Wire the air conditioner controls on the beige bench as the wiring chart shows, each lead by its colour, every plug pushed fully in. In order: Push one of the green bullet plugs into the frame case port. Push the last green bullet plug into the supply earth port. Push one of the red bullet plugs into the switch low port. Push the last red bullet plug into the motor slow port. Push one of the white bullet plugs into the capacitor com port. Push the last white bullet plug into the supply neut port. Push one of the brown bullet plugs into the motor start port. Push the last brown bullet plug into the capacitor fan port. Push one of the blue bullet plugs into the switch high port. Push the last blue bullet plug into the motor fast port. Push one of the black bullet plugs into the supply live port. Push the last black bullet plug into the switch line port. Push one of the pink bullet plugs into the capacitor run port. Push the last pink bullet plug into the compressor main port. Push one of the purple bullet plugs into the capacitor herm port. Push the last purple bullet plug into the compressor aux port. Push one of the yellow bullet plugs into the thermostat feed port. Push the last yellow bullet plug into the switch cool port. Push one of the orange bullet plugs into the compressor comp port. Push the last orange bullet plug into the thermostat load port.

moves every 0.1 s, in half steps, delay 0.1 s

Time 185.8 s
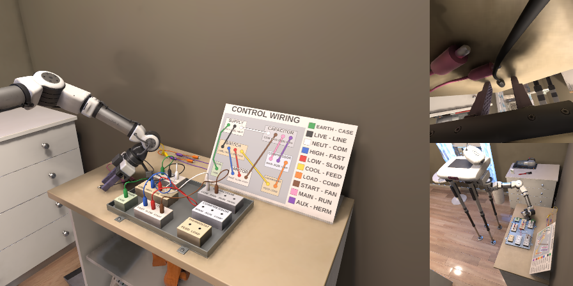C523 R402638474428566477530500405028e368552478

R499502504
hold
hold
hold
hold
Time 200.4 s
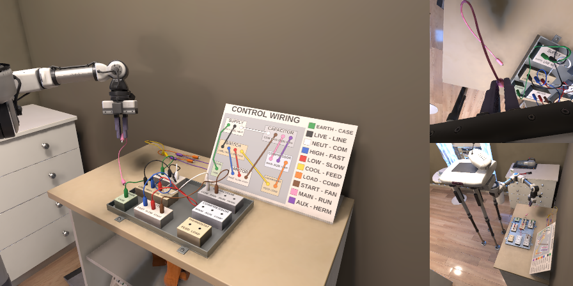C523 R418593493501599485600498493011e329544481

R492396523556560485500e458454467
R495394522553560480500e447476462
R496390520545556477500e446496461
R496386520538550475500e451508463
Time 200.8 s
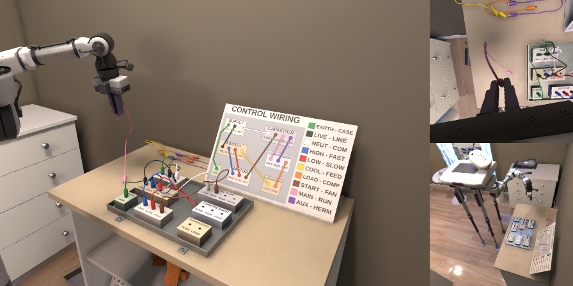C523 R416574497511598518589498455011e323537475

R497382516531542477500e461508470
R501382509525536477500e477508482
R519392494520532477500e495504496
R536406480518530478500e508504509
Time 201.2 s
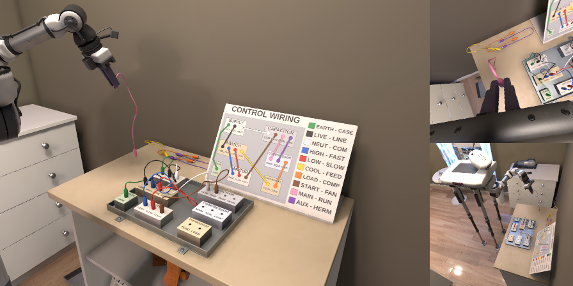C523 R415549500535587534570499429011e315538469

R545420471515526482500e520492515
R549428466509520484500e526480517
R550432464506512489500
R553436461
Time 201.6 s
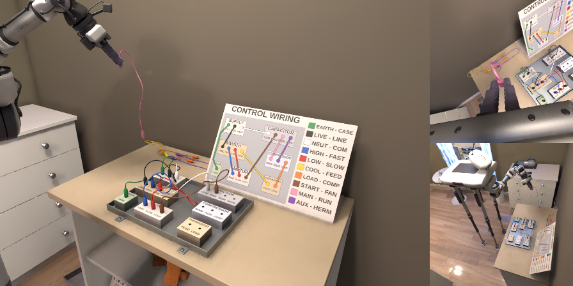C523 R424531495552578535556500417011e318536472

R570450447e555430518
R590464433e568422518
R602482422e579422516
R605494419e597440524
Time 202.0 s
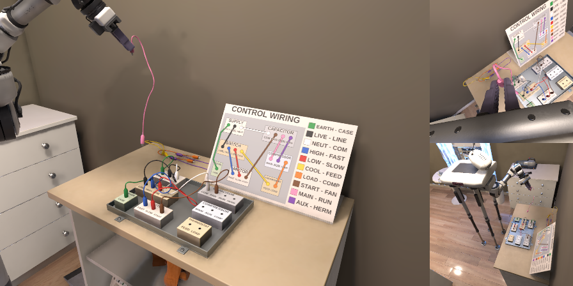C523 R441520481555576535554499416011e334518476

R605500417e621464536
R605500417e641480538
R607500418e651486529
R607500418e653488515
